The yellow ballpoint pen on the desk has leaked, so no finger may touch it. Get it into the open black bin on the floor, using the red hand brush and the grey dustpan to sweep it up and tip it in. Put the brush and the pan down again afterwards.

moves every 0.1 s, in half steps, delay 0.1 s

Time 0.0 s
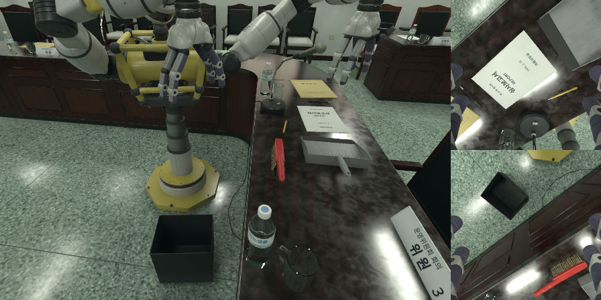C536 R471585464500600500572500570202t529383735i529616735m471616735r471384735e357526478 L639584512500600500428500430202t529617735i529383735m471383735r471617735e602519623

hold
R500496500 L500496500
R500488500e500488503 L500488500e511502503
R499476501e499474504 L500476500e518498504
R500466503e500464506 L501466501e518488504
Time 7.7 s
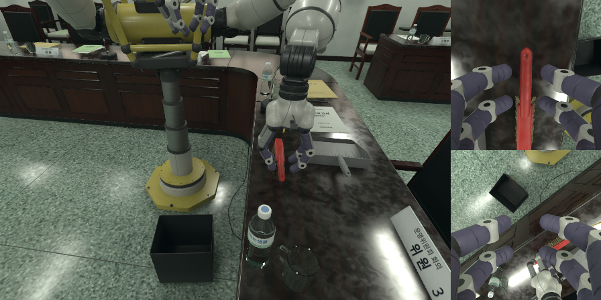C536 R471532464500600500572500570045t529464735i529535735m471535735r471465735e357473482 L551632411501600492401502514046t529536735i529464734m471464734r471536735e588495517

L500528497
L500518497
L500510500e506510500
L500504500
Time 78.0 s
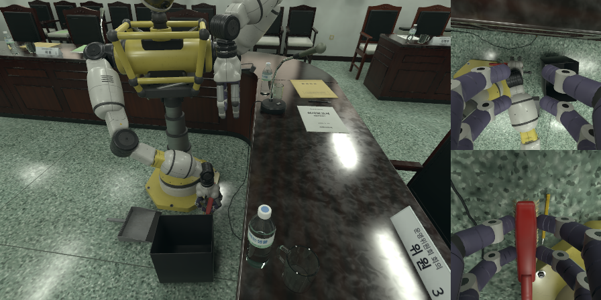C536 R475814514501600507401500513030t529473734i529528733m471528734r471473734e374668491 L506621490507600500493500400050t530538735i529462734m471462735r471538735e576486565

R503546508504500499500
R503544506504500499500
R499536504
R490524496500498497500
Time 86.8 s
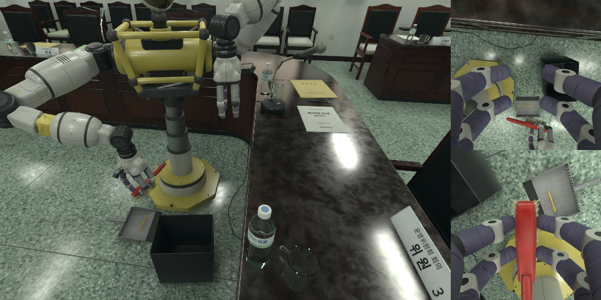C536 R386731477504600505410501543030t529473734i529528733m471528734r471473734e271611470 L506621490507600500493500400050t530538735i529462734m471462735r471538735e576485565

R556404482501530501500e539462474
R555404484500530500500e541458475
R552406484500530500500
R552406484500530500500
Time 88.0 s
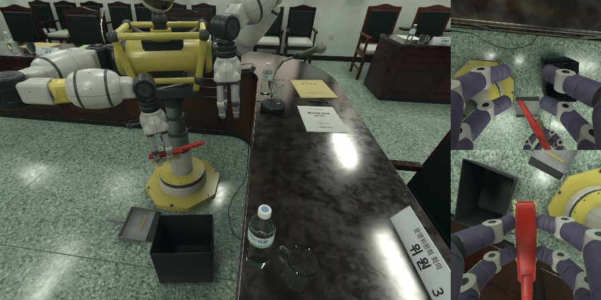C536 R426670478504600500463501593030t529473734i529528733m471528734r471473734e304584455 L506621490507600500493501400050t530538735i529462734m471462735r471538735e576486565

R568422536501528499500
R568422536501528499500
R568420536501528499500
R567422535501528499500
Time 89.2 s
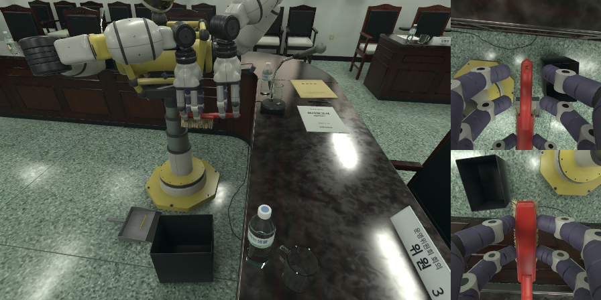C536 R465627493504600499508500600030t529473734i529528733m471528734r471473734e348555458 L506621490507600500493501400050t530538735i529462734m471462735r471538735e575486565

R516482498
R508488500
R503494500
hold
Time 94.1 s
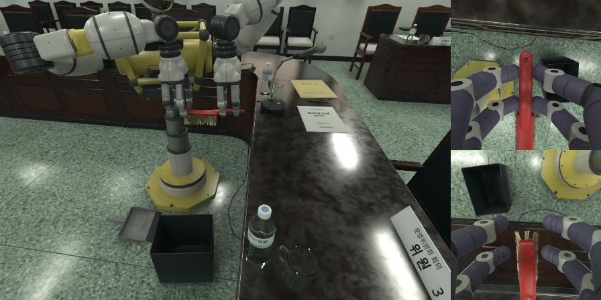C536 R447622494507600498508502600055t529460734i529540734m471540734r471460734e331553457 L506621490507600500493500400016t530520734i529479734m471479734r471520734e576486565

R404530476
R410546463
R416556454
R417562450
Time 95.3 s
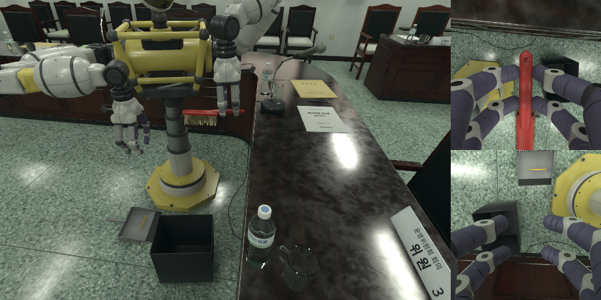C536 R396661474500600500506500600055t529460734i529540734m471540734r471460734e278581464 L506621490508600500493500400016t530520734i529479734m471479734r471520734e575485565

R442596488500500511500e473538513
R443592487499500510500
R442592488499498510500
R440596489499498510500
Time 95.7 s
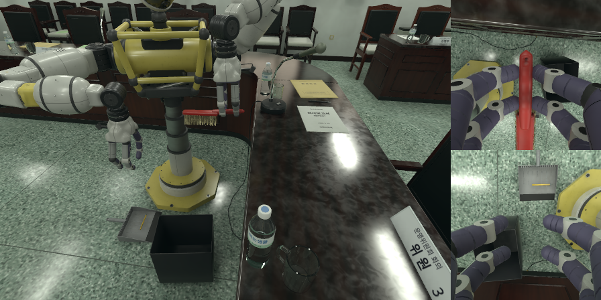C536 R384679472494600501506499600055t529460734i529540734m471540734r471460734e271590467 L506621490508600500493500400016t530520734i529479734m471479734r471520734e575485565

R442596488499500510500
R442594488497500509500e478536517
R445594491497500509500e479532516
R446594501497500506500e478538520
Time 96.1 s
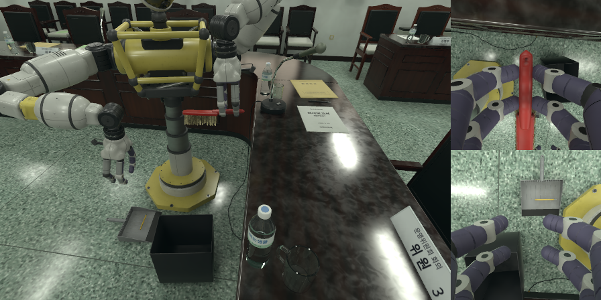C536 R370703469487599502505499600055t529460734i529540734m471540734r471460734e265600471 L506621490508600500493500400016t530520734i529479734m471479734r471520734e575485565

R451596510499500504500e476542521
R454596519e472544526
R456596525e473542527
R457598530497498500500
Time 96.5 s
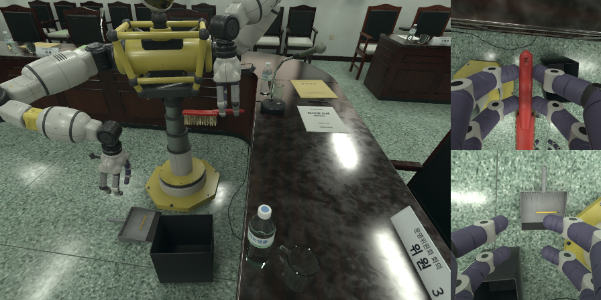C536 R359724471483598502505499600055t529460734i529540734m471540734r471460734e260608476 L506621490508600500493500400016t530520734i529479734m471479734r471520734e575485565

R455600532
R457600533
R459596530e476540530
R458596529e481536529
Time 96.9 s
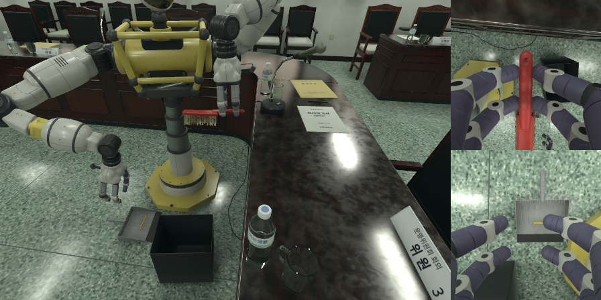C536 R349745477482598501504499600055t529460734i529540734m471540734r471460734e254619482 L506621490508600500493500400016t530520734i529479734m471479734r471520734e575485565

R455600532e481540531
R457598530e482542533
R458596532e483540531
R457596530e486538531
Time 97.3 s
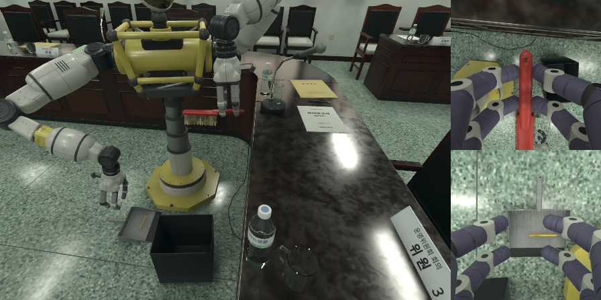C536 R340767484482598501504499600055t529460734i529540734m471540734r471460734e251628488 L506621490508600500493500400016t530520734i529479734m471479734r471520734e575485565

R455598532e489540531
R457598530e490540530
R457596530e492540528
R461588529e493536527
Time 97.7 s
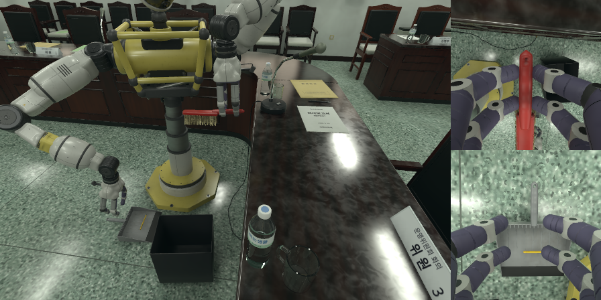C536 R331788490482598501504499600055t529460734i529540734m471540734r471460734e250636493 L506621490508600500493500400016t530520734i529479734m471479734r471520734e575485565

R466574526e496532524
R476550516e497522517
R486530509e497512511
R493514504
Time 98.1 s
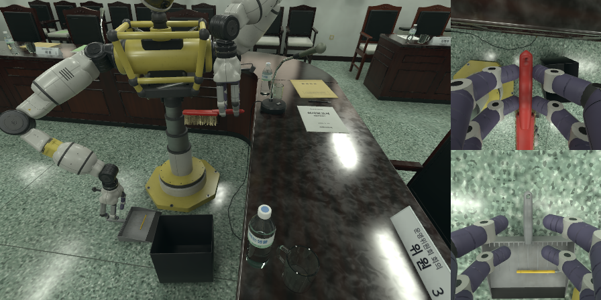C536 R323805495482598501504500600055t529460734i529540734m471540734r471460734e250643498 L506621490508600500493500400016t530520734i529479734m471479734r471520734e575485565

hold
hold
hold
hold
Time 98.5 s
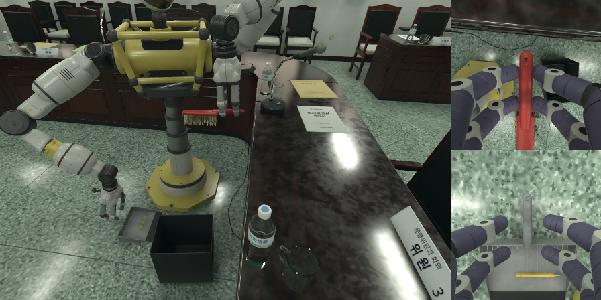C536 R322807496483599501504500600055t529460734i529540734m471540734r471460734e250644498 L506621490508600500493500400016t530520734i529479734m471479734r471520734e575485565

hold
R500508500t500504500i500496500m500496500r500504500
R496518501
R492532503m500496500r500504500
R489544503t500503500i500496500m500497500r500503500
R489552503t500503500i500495499m500495499r500506499e516524504
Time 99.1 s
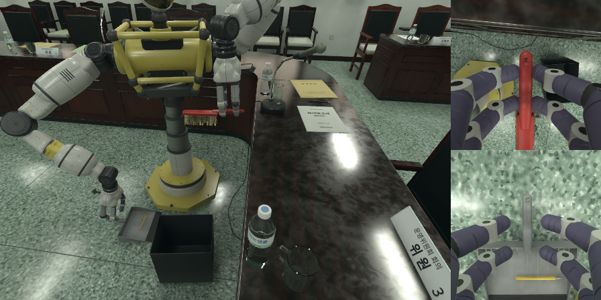C536 R321810496483598501504500600048t529463734i529537734m471536734r471464734e251646499 L506621490508600500493500400016t530520734i529479734m471479734r471520734e575485565

R490552502499502499500i500498500m500499500r500502500e517524503
R493546501t500503499i500495499m500494499r500506499
R497538503t500499501i500502501m500501501r500499501
R500530500t500503499i500496499m500496499r500504499
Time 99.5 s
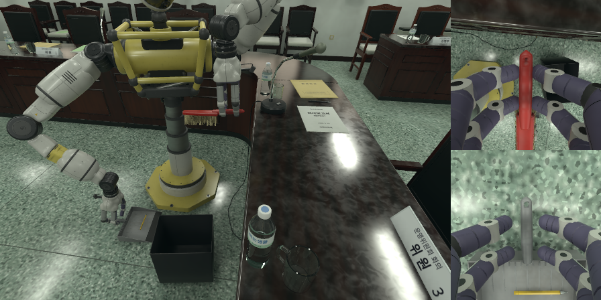C536 R319822496483599501505500600040t529467734i529533734m471532734r471468734e254652500 L506621490508600500493500400016t530520734i529479734m471479734r471520734e575485565

R501524501t500499501i500502501m500503501r500497501
R501516501
R501508499
R501504499
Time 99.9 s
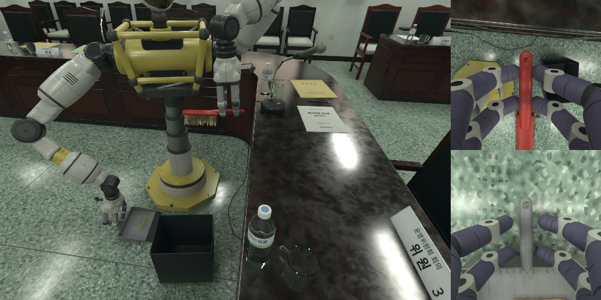C536 R319827497483599501505500600041t529467734i529533734m471533734r471468734e257655500 L506621490508600500493500400016t530520734i529479734m471479734r471520734e575485565

hold
hold
hold
Rt500505500i500495500m500495500r500505500
hold
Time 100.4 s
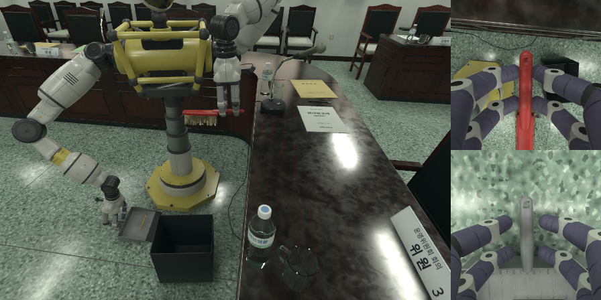C536 R320828496483599501505500600042t529466735i529534734m471534735r471467735e257655501 L506621490508600500493500400016t530520734i529479734m471479734r471520734e575485565

Rt500505500i500495500m500495500r500505500
Rt501505500i500495500m500495500r500505500
Rt501505500i500495500m500495500r500505500
Rt500505500i500495500m500495500r500505500
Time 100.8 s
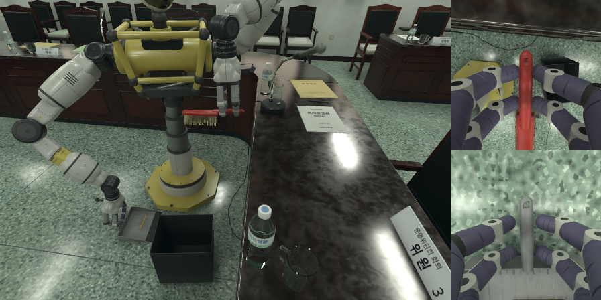C536 R320828496483599501505500600029t529473735i529528734m471528735r471473735e257655501 L506621490508600500493500400016t530520734i529479734m471479734r471520734e575485565

Rt500505500i500495500m500495500r500505500
Rt500505500i500495500m500499500r500505500
Rt500501500i500499500r500505500
Rt500504498i500494498m500493498r500506498
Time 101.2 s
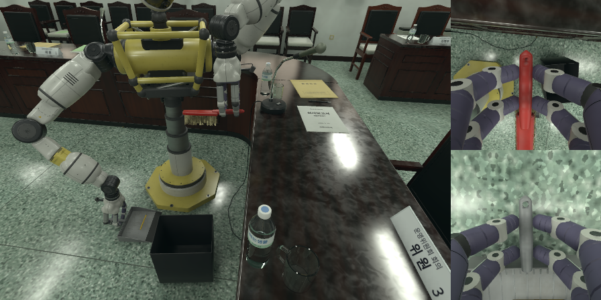C536 R320828496483599501505500600019t530479735i529523735m471524735r471478735e257655501 L506621490508600500493500400016t530520734i529479734m471479734r471520734e575485565

Rt500511495i500483493m500481493r500515493
Rt500518492i500473488m500472488r500525488
Rt500519491i500471487m500471487r500527487
Rt500519492i500472488r500526488
Rm500472488
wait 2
R500494500
R499490499
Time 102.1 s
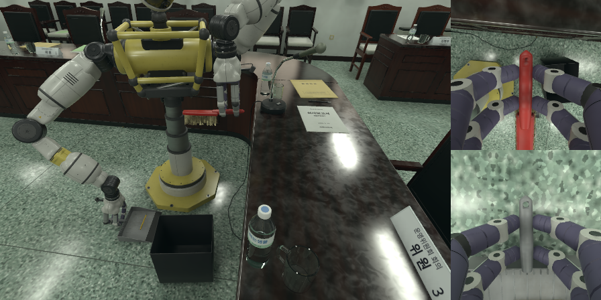C536 R320828497483599501505500600015t530480734i529521734m471522734r471480734e257655501 L506621490508600500493500400016t530520734i529479734m471479734r471520734e575485565

R497484497499500496500
R497480497500500492500
R494478497500500492500e472472503
R493476496500500492500
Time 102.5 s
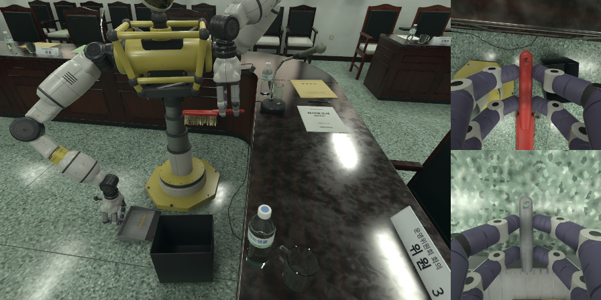C536 R319825496485599500505500600015t530480734i529521734m471522734r471480734e254653501 L506621490508600500493500400016t530520734i529479734m471479734r471520734e575485565

R497480497500500492500
R496488499
hold
hold
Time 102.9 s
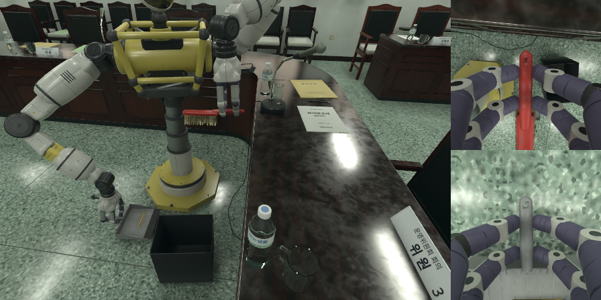C536 R318821496489599500505501600015t530480734i529522734m471522734r471480734e250649502 L506621490508600500493500400016t530520734i529479734m471479734r471520734e575485565

hold
R500490500501500496500
R500482497
R497468494500500494500
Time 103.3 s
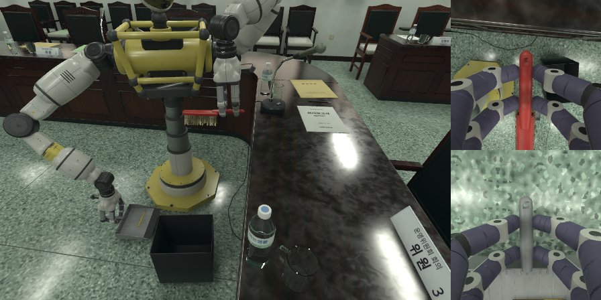C536 R318820496489599501505500600015t530480734i529521734m471522734r471480734e249649502 L506621490508600500493500400016t530520734i529479734m471479734r471520734e575485565

R497456494
R497440492500502494500e469458503
R500426489500502494500e466448503
R501418484501502493500e463444506
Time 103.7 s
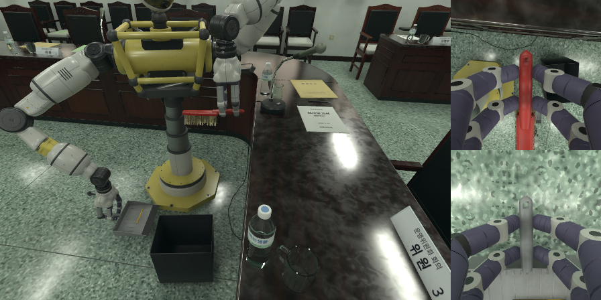C536 R318809494491600500505501600015t530480734i529522734m471522734r471480734e244642503 L506621490508600500493500400016t530520734i529479734m471479734r471520734e575485565

R503414483
R505412477
R510412476503502497500
R512410473503504497500e482450499
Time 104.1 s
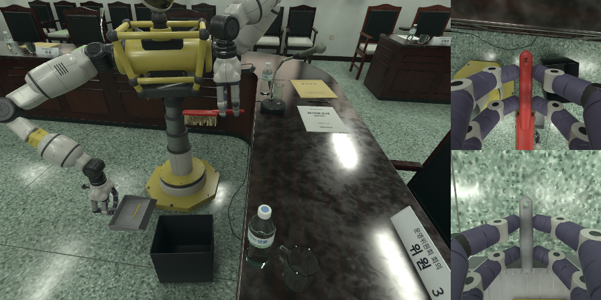C536 R319790489494600500506501600015t530480734i529521734m471522734r471480734e236631505 L506621490508600500493501400016t530520734i529479734m471479734r471520734e575485565

R512410473503504497500e484448496
R514410472501504499500
R512408470501504499500
R515408470501504499500
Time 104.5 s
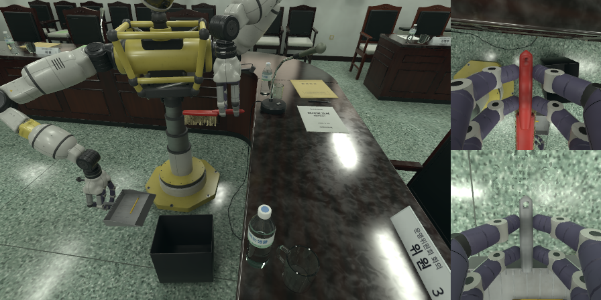C536 R321770484494600500509500600015t530480734i529521734m471522734r471480734e232620505 L506621490508600500493501400016t530520734i529479734m471479734r471520734e575485565

R515410470501504499500e493458496
R517414466501504499500e500458489
R521422462501504499500
R526436456501504499500
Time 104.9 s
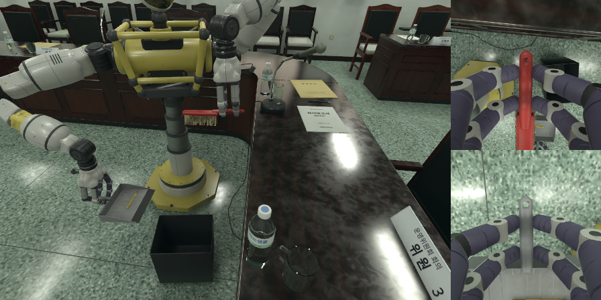C536 R325751477494600500512500599015t530480734i529521734m471522734r471480734e230611505 L506621490508600500493500400016t530520734i529479734m471479734r471520734e575485565

R533448446501504499500
R540462436501504499500
R546474427500504500500e549494444
R550484423500506500500t500517493e556496440
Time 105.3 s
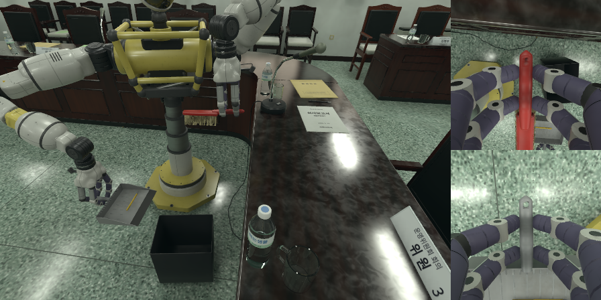C536 R332741465494600502515499599015t530480734i529522734m471522734r471480734e234608499 L506621490508600500493501400016t530520734i529479734m471479734r471520734e575485565

R556488417499506499500e560500441
R556490423499504499500
R554492427497504500500
R556492434
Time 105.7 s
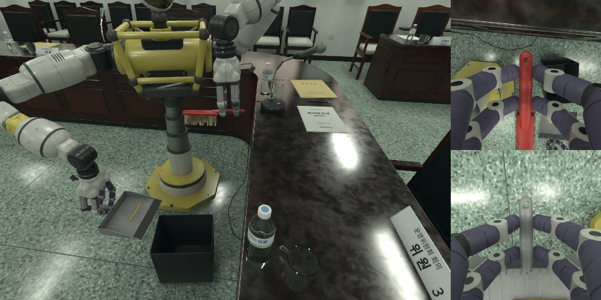C536 R344739448492600503519498598015t530480734i529521734m471522734r471480734e247608485 L506621490508600500493501400016t530520734i529479734m471479734r471520734e575485565

R560494444497502500500
R562496460497502503500
R566498467497502503500e572504455
R565498477497500503500
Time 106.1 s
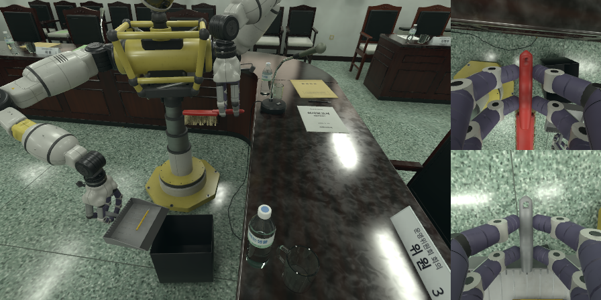C536 R355738438490599504521498598015t530480734i529521734m471522734r471480734e262610475 L506621490508600500493501400016t530520734i529479734m471479734r471520734e575485565

R561498484497500503500
R552500489497500503500
R541500492
R528500494499498499500
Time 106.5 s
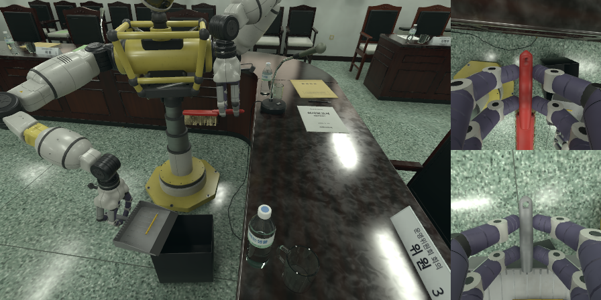C536 R369738434485599504522499598015t530480734i529521734m471522734r471480734e277611466 L506621490508600500493501400016t530520734i529479734m471479734r471520734e575485565

R518498496499498499500
R507498499
hold
Lt500482493i500527488m500527488
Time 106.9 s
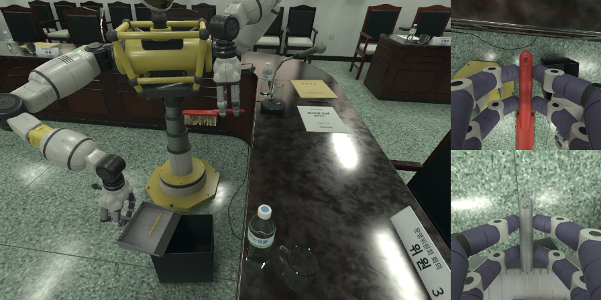C536 R372738433484599504521500598015t530480734i529521734m471522734r471480734e282612464 L506621490508600500493500400016t530520734i529479734m471479734r471520734e575485565

R500498500499500496500
hold
hold
R503492500501500501500
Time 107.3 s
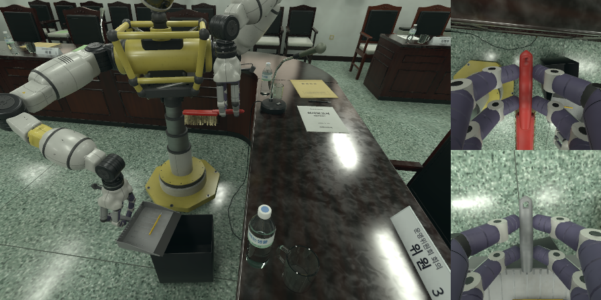C536 R372738433485599503521500598015t530480734i529521734m471522734r471480734e281612465 L506621490508600500493500400016t530520734i529479734m471479734r471520734e575485565

R507484499501500507500
R514470497502500513500
R518460496504500518500
R528448494506500525500
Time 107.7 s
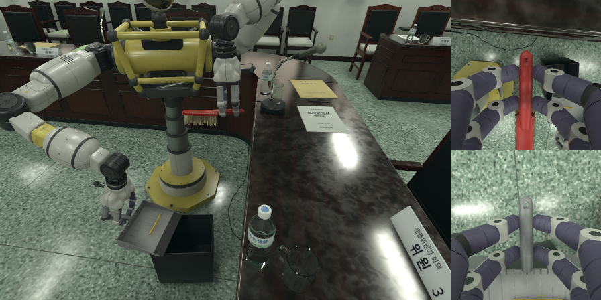C536 R374734433477597505521500598015t530480734i529521734m471522734r471480734e286610462 L506621490508600500493500400016t530520734i529479734m471479734r471520734e575485565

R534440491506500531500
R541438492507500532500
R545440491506500534500
R549444490506500534500
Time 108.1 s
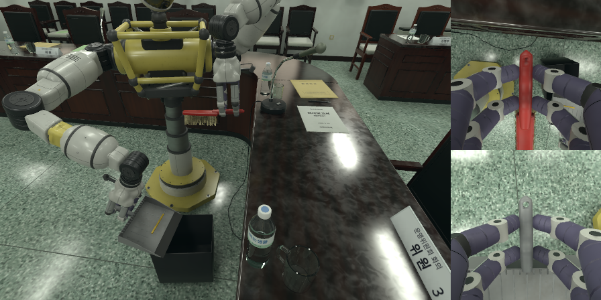C536 R380721432456589511522499598015t530480734i529521734m471522734r471480734e307605456 L506621490508600500493501400016t530520734i529479734m471479734r471520734e574485565

R555446489506498534500e654482488
R552454489506498531500e651468497
R548460491505498527500e644458504
R538470492500498520500e609466509
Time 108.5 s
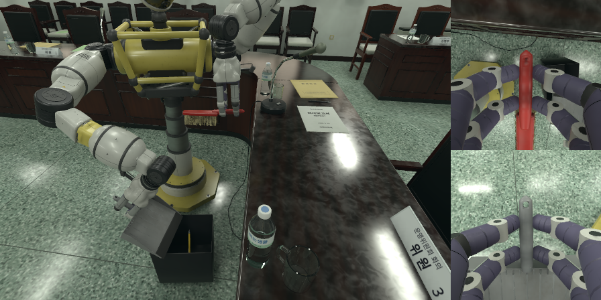C536 R390710430436575516523499597015t530480734i529521734m471522734r471480734e338601454 L506621490508600500493501400016t530520734i529479734m471479734r471520734e574485564

R528478494499498513500e575478509
R514488497e541484504
R506494497497498500500e520484503 Le511510503
Re506488497
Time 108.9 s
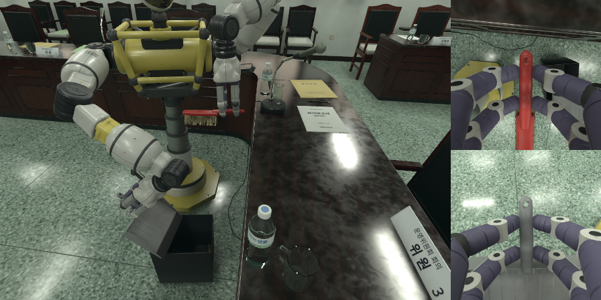C536 R394706429429568516522500597015t530480734i529521734m471522734r471480734e357596456 L506621490508600500493501400016t530520734i529479734m471479734r471520734e575484564

hold
hold
hold
hold
